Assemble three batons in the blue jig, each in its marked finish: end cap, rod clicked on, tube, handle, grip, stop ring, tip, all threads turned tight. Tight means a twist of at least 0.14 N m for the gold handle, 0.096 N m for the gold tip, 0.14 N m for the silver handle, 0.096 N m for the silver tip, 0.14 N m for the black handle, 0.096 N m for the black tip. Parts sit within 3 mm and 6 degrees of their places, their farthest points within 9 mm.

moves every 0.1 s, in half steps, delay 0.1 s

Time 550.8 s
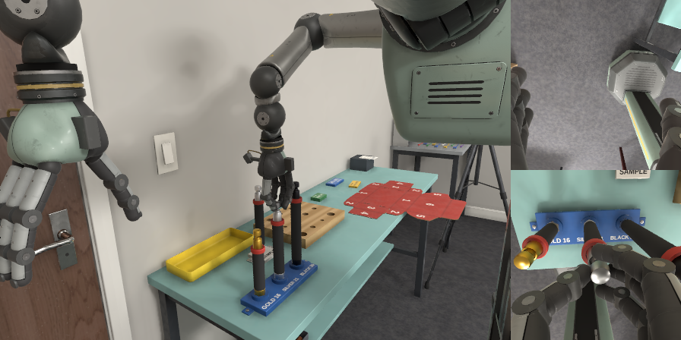C515 R509579455505600506575492566013t500488644i523505644m500518647r477505643e542469503 L447540335500600499548501587126t500576645i523426647m500426647r477426647e484456275

R501498507500614500500
R501500507501616501500
R503500506501614501500
R504500507501612501500e523522520
R506500506500616503500e527518521 Le497500503
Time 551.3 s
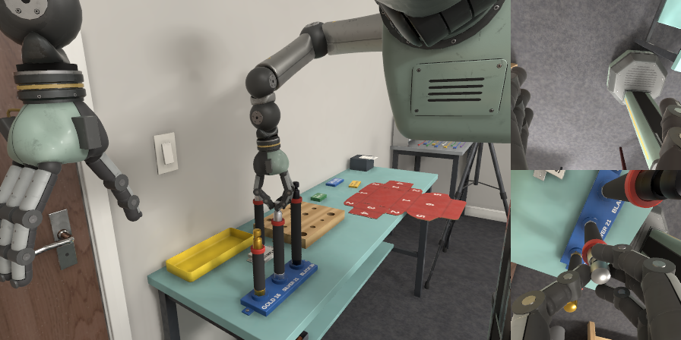C515 R509579456508600498593492465013t500488644i523505644m500519647r477505643e547474507 L447540336500600499548501587126t500576645i523426647m500426647r477426647e484456275

R507500504500614503500
R507500504500612500500
R507500504500614500500
R509500503501614501500e523522514
R508500500501616501500e521516513
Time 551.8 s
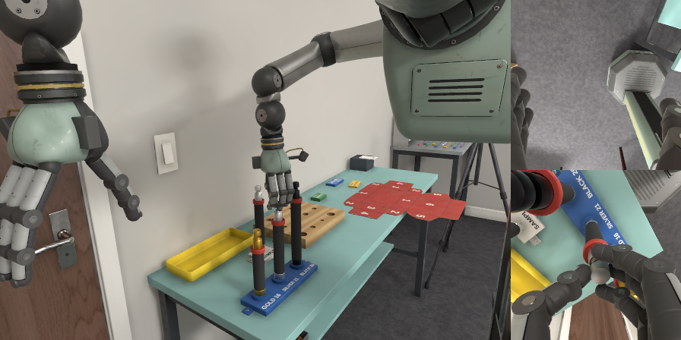C515 R510579457502600493514493401013t500488644i523505644m500519647r477505643e555480513 L447540336500600499548501587126t500576645i523426647m500426647r477426647e484456275

R508500500501616501500
R508500500500614500500
R507500499500614500500e510516504
R506500497501616501500e499504499
R506500497501614501500
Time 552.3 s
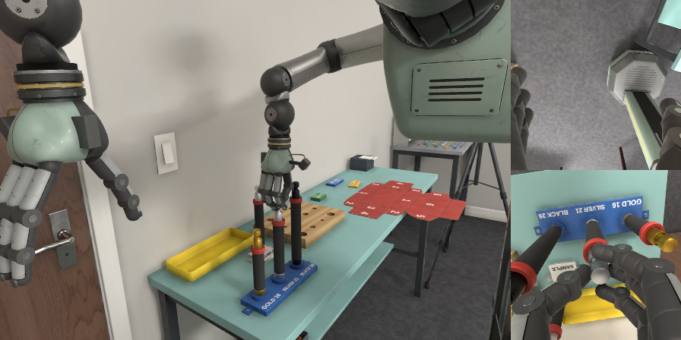C515 R511579456494600495419493442013t500488644i523505644m500519647r477505643e558484514 L447540336500600499549501587126t500576645i523426647m500426647r477426647e484455275

R504500496501612501500i500499500m500481494e486506492
R504500496501608501500e474486486
R504500496500588500500e472468486
R503500497500562500500e477472489
R503498500500534500500
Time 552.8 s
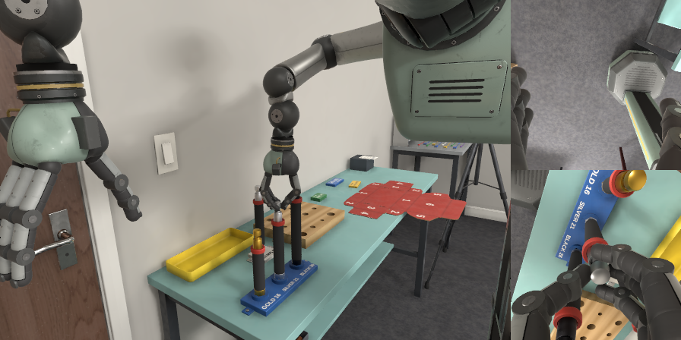C515 R511579455493600502403492524013t500488644i523504644m500518647r477505643e553480512 L447540335500600499548501587126t500576645i523426647m500426647r477426647e484456275

hold
R504500501
hold
hold
hold
R503500500500502500500t500506498m500489497
